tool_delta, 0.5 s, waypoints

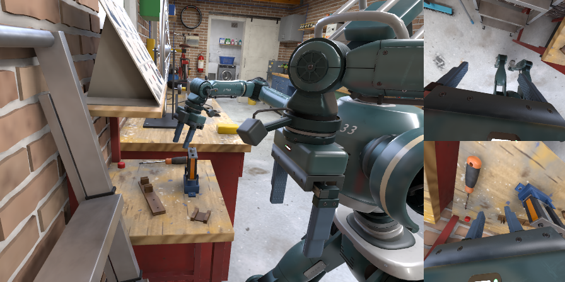R -92 321 926, -30 95 -10, 74 16 -66, 44. L 129 217 327, 0 100 0, -14 0 99, 110. Base. Camera 444, 2 32 95, 100 -6 0

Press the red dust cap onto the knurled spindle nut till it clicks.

R456382602502486536500 L500500500 B500500500
